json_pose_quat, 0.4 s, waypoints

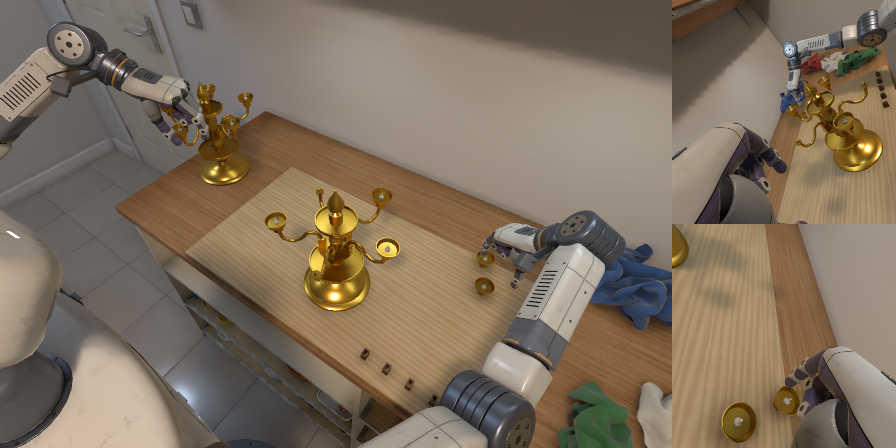R 708 -292 958, 2 -1 -100, 50 87 0, 54, tips 15 -1 124, 15 94 126, 6 43 74, -10 40 66, -22 39 60. L 453 301 1194, 13 -27 -95, -43 85 -30, 33, tips 15 -14 125, 15 -80 126, 6 -44 74, -10 -40 65, -21 -39 60. Base. Camera 131 -288 1603, 54 40 -74, 59 -81 -1
{"right": {"position": [0.708, -0.292, 0.958], "rotation": [0.009, 0.256, 0.967, -0.003], "gripper": 0.054, "thumb": [0.015, -0.001, 0.124], "index": [0.015, 0.094, 0.126], "middle": [0.006, 0.043, 0.074], "ring": [-0.010, 0.040, 0.066], "little": [-0.022, 0.039, 0.060]}, "left": {"position": [0.453, 0.301, 1.194], "rotation": [0.035, -0.229, 0.962, -0.146], "gripper": 0.033, "thumb": [0.015, -0.014, 0.125], "index": [0.015, -0.080, 0.126], "middle": [0.006, -0.044, 0.074], "ring": [-0.010, -0.040, 0.065], "little": [-0.021, -0.039, 0.060]}, "base": [0.000, 0.000, 0.000]}

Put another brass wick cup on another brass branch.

{"right": {"position": [0.710, -0.295, 0.949], "rotation": [0.000, 0.259, 0.966, 0.000], "middle": [0.006, 0.043, 0.073], "little": [-0.021, 0.039, 0.060]}, "left": {"position": [0.452, 0.302, 1.194], "thumb": [0.015, -0.013, 0.125], "middle": [0.006, -0.043, 0.073], "little": [-0.021, -0.039, 0.059]}}
